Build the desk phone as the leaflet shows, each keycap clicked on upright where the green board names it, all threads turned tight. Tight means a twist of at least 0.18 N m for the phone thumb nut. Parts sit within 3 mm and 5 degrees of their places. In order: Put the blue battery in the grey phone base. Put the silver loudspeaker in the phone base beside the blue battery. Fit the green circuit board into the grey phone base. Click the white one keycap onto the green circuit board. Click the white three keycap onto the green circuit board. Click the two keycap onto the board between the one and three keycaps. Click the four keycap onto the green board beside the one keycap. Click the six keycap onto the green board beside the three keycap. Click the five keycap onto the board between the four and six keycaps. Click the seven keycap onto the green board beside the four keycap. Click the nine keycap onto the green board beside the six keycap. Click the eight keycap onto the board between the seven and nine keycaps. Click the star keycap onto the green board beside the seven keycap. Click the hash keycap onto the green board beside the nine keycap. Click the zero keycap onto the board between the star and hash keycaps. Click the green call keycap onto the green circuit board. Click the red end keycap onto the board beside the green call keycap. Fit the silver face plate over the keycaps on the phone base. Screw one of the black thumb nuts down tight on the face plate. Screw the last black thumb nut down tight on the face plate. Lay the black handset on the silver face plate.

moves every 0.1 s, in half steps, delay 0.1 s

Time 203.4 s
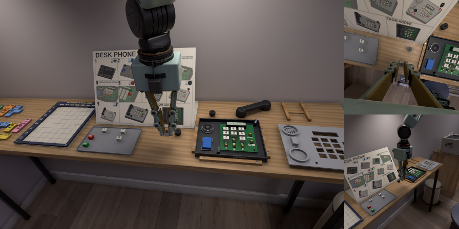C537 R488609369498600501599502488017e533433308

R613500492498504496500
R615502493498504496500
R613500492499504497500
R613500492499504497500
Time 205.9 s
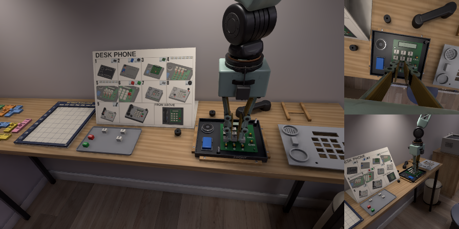C537 R540618365500600500598500482018e560427317

hold
hold
hold
R499498497
R500492496
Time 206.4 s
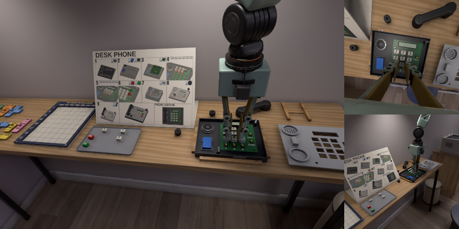C537 R540618365500600500598500482022e560427317

R500490496500500500478
hold
hold
hold
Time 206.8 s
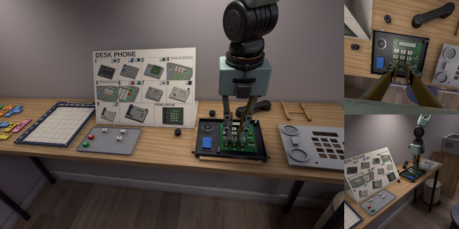C537 R540616364500600500598500482022e561426316

hold
hold
R500504500
R500510500
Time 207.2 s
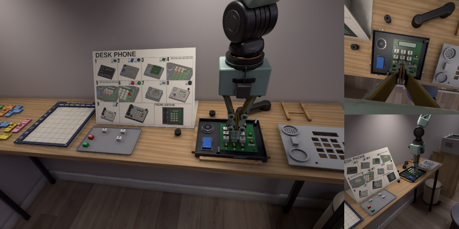C537 R540616364500600500598500482000e561426316

R500516500
R500518500
R500514500
hold
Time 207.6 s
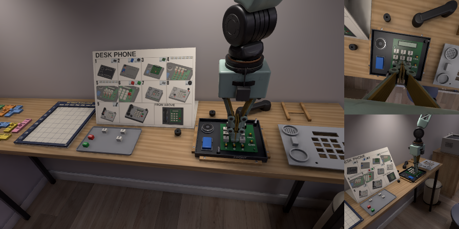C537 R540618364500600500598500482000e560428317

hold
R500496500
R495478501500500500520
R471456506
R441446514
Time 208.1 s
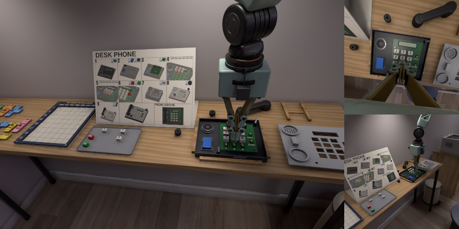C537 R540617365500600500598500482000e560426316

R411464522
R395488525
R387502527
R387502527499500502500
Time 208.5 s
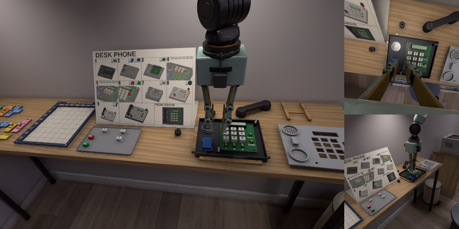C537 R524609369501600500598499481026e552426311

R388500525
R389502528
R388500525
R389502528502502504500
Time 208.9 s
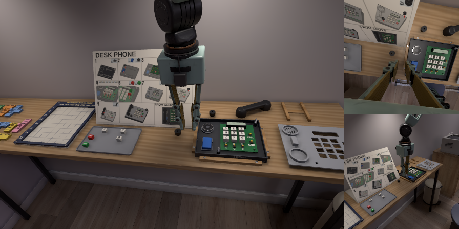C537 R500609374502600499598498481026e539434312

R390502526
R387500527
R389502528
R389502528
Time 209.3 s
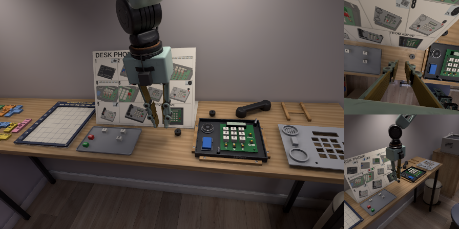C537 R477609380502600499598498480026e527443312

R389502528
R389502528
R389502528
R387502527
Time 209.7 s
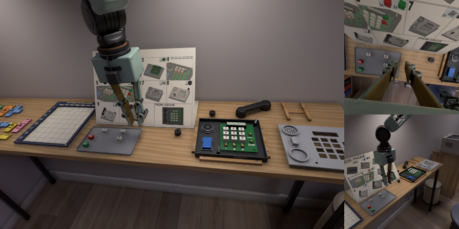C537 R454609385502600499598498480026e515456313

R387502527
R391508529
R403524525
R419540520
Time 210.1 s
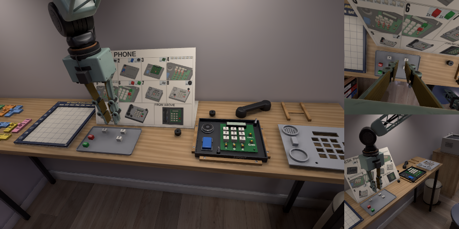C537 R431609391502600499598498480026e503475314

R453544514
R482536508
R498520503
hold
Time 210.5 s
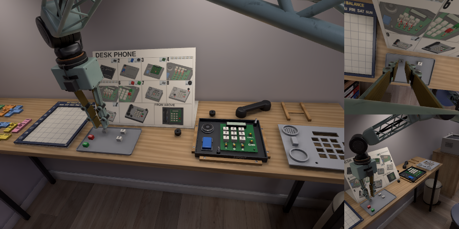C537 R420617393502600499598498480026e496492316

hold
hold
hold
R500510500
